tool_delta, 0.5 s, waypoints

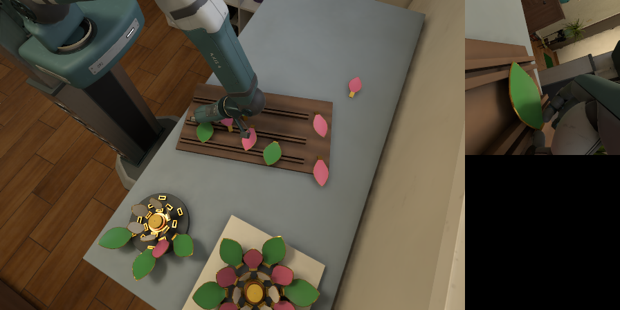R -121 689 424, -18 90 40, -98 -15 -10, 7, tips 17 30 106, 18 61 107, 7 44 74. Base. Camera 710, -4 92 39, 100 4 0

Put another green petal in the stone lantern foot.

R498501493500500500493t501506498i501494498m500500495 B500500500
